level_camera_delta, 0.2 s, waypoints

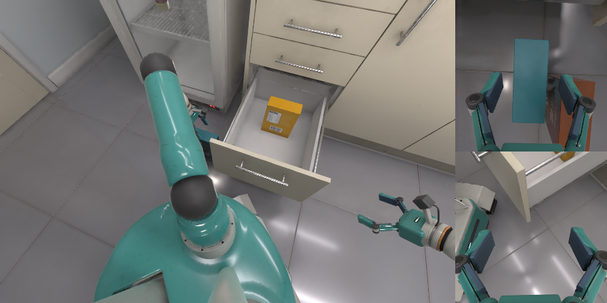R 429 580 119, -44 67 60, 81 1 59, 96. L -125 782 540, 44 88 -17, -36 0 -93, 75. Camera 1034, 0 88 47, 100 0 0

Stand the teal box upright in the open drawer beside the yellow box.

R500500500 L500505500500500500500
